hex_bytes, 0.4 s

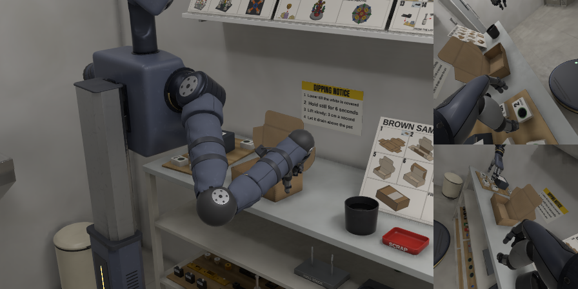R 171 715 1528, 0 99 14, -7 -14 99, 12, tips 16 28 125, 15 66 125, 7 44 74, -10 40 66, -21 39 60. L -103 774 2018, 0 100 0, -79 0 62, 74, tips 15 -2 124, 24 -91 125, 6 -91 125, -10 -40 66, -22 -39 59. Base. Camera 878, -2 36 93, 100 4 0

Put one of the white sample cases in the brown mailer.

800800800800800800DD88008008008008008008008008008008008008008008007ED81BACC80080181D3A8800800800800800800800800800800800800800800800800800800
